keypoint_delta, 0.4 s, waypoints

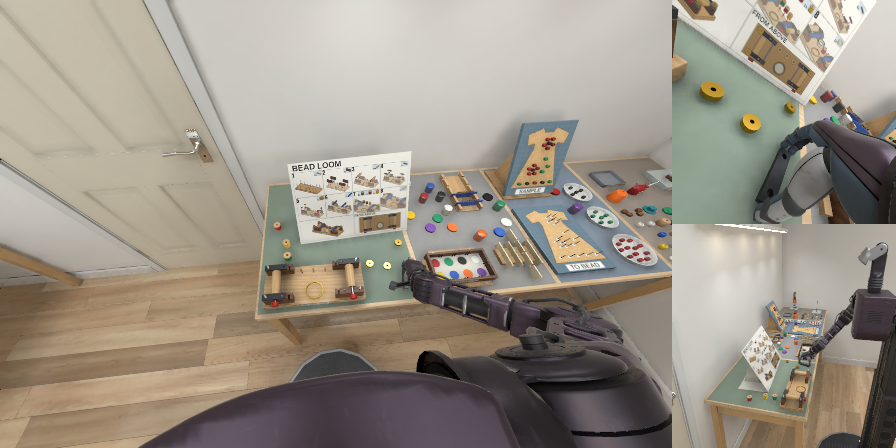R 238 736 296, 1 100 3, 19 -3 98, 69, tips 13 -1 105, 20 80 106, 5 80 105, -8 34 55, -18 33 50. Base. Head -8 55. Camera 748, 0 82 57, 100 0 0

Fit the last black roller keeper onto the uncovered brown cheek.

R500500500503500516497501484t500507501i500497500m500497500r500500499l500500500 B500500500 E499500
